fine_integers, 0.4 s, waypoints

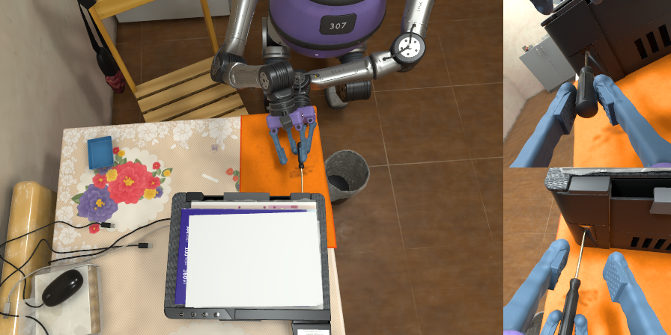R 660 -207 174, 78 16 -60, -7 -94 -34, 36. L 606 -173 89, 100 -8 0, -8 -96 -28, 16. Camera 1012 -321 1142, -32 0 -95, 7 100 -2
65962,-20745,17386,-25652,3068,-12222,3578,60560,-17323,8870,-20890,3835,-21166,1558

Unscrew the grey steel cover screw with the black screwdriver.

65898,-20717,17408,-25651,3068,-12221,3578,60719,-17456,8733,-15968,9602,-16726,0
